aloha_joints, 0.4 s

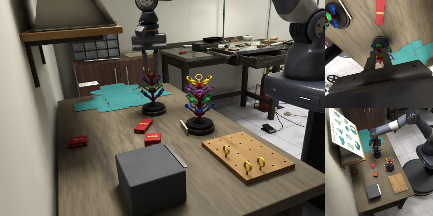R joints 22 49 62 -1 69 92, 579 -211 966, 0 -2 -100, 92 -40 1, 21. Torso joints 521. Base. Camera 918 552 1151, -41 -84 -36, -89 46 -6
[0.382, 0.854, 1.083, -0.015, 1.199, 1.605, 0.19, 0.521, 0.000, 0.000, 0.000]

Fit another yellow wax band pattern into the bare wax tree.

[0.384, 0.855, 1.085, -0.015, 1.196, 1.604, 0.23, 0.521, 0.000, 0.000, 0.000]
